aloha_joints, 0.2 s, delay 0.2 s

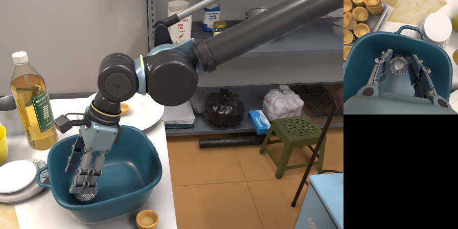R joints -93 31 115 6 66 164, 195 858 80, -12 41 -91, 96 29 0, 51. Camera -347 705 621, 81 -8 -58, -9 -100 0
[-1.615, 0.541, 2.011, 0.100, 1.148, 2.864, 0.42]

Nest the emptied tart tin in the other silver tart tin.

[-1.616, 0.569, 2.049, 0.100, 1.148, 2.864, 0.40]
